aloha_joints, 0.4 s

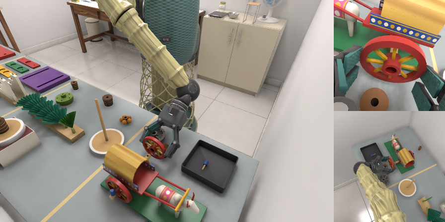R joints 115 1 44 92 60 75 128, 896 32 67, 75 -41 -52, -47 -88 1, 88. Torso joints 548. Camera 1322 95 581, -77 -6 -64, -8 100 2
[2.002, 0.025, 0.772, 1.608, 1.043, 1.302, 2.242, 0.78, 0.548]

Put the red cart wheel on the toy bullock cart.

[1.985, 0.023, 0.767, 1.600, 1.033, 1.296, 2.252, 0.70, 0.548]
